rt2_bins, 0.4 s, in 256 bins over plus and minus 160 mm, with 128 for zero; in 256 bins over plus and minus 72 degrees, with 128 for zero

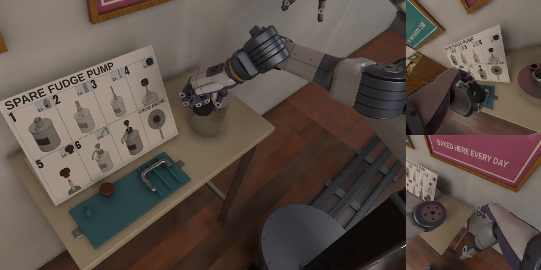R 476 150 356, -33 32 -89, 80 60 -8, 96, tips 15 -12 123, 21 106 124, 4 106 125, -13 107 122, -28 104 102. L 245 547 264, 0 -1 -100, -49 -87 1, 42, tips 15 -18 124, 24 -75 125, 6 -75 125, -10 -42 56, -22 -41 51. Base. Camera -247 801 796, 57 -31 -76, -34 -93 13

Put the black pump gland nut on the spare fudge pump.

0 128 128 128 128 128 128 0 128 128 128 128 128 128 128 128 128 128 128 128 128 128 128 186 86 157 127 128 156 182 128 128 128 128 128 128 128 128 128 128 128 128 128 128 128 128 128 128
